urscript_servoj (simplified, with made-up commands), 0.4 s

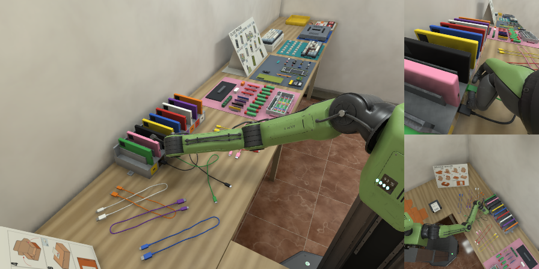R joints 19 46 68 -96 135, 421 -655 27, 29 -36 -89, -81 -59 -3, 12, tips 14 28 107, 17 66 108, 6 44 64, -10 43 57. Torso joints 677. Base. Camera 638 139 789, -33 -70 -63, -90 44 -2
servoj([0.3233, 0.8075, 1.1783, -1.6678, 2.3482])
rq_move(223)
set_thumb([0.014, 0.028, 0.107])
set_index([0.017, 0.066, 0.108])
set_middle([0.006, 0.044, 0.064])
set_ring([-0.010, 0.043, 0.057])
set_torso([0.677])
set_base([0.000, 0.000, 0.0000])

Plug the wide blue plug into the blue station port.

servoj([0.1915, 0.8461, 1.4548, -1.8147, 2.3475])
rq_move(221)
set_thumb([0.016, 0.027, 0.106])
set_index([0.018, 0.067, 0.107])
set_middle([0.006, 0.043, 0.073])
set_ring([-0.010, 0.041, 0.065])
